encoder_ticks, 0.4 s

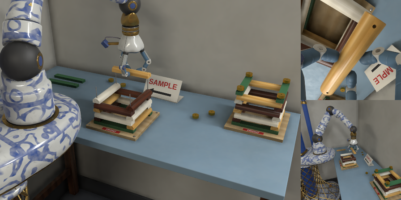R joints -36 31 -52 115 32 50 -46, 460 -45 963, -1 0 -100, 98 20 -1, 33, tips 0 -27 132, 18 12 132, -21 13 131. Torso joints 563. Base. Camera -430 -826 1463, 70 55 -46, 61 -79 0
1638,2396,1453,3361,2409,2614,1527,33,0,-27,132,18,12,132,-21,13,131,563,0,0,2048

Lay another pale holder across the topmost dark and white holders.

1650,2408,1467,3366,2421,2598,1518,18,0,-22,130,18,7,130,-21,9,130,563,0,0,2048
